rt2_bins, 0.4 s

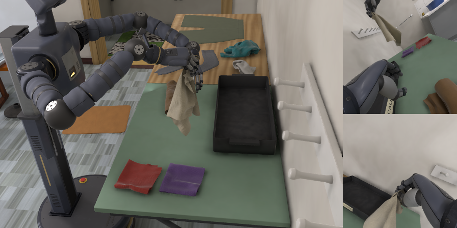R 650 -183 431, 34 41 -84, 91 9 41, 0, tips 12 52 119, 24 55 125, 3 58 125, -12 51 122, -27 53 109. L 607 181 132, 2 -38 -93, -16 91 -37, 34, tips 15 -23 125, 21 -72 126, 4 -72 126, -13 -72 122, -27 -74 109. Base. Camera 801 -1345 1019, -16 82 -55, 99 15 -6

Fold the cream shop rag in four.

0 93 167 125 136 140 136 255 128 128 128 128 128 128 128 128 128 128 128 128 128 128 128 128 128 128 128 128 128 164 128 128 128 128 128 128 128 128 128 128 128 128 128 128 128 128 128 128
